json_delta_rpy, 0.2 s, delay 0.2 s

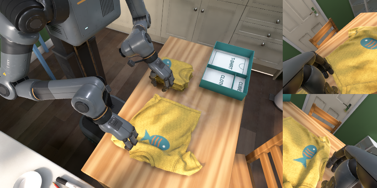R 419 -258 917, 1 0 -100, 100 9 1, 32, tips 17 23 123, 26 71 124, 6 71 124, -15 71 121. L 400 28 914, 1 -1 -100, -100 -8 -1, 30, tips 17 -23 123, 26 -70 125, 6 -70 124, -15 -70 121. Base. Camera 626 -442 1541, -34 49 -80, 83 56 -1

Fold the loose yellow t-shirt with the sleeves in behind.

{"right": {"position": {"x": 8.4, "y": -3.0, "z": -11.7}, "rotation": {"roll": -1.4, "pitch": -0.4, "yaw": 0.0}, "grip": 0.21, "thumb": {"thumb_x": 0.1, "thumb_y": 1.8, "thumb_z": 0.0}, "index": {"index_x": -0.2, "index_y": -2.1, "index_z": 0.0}, "middle": {"middle_x": 0.0, "middle_y": -2.3, "middle_z": 0.0}, "ring": {"ring_x": 0.2, "ring_y": -2.5, "ring_z": 0.0}}, "left": {"position": {"x": 31.2, "y": 3.9, "z": -13.6}, "grip": 0.25, "thumb": {"thumb_x": 0.1, "thumb_y": -3.1, "thumb_z": -0.3}, "index": {"index_x": -0.1, "index_y": 1.7, "index_z": 0.1}}}
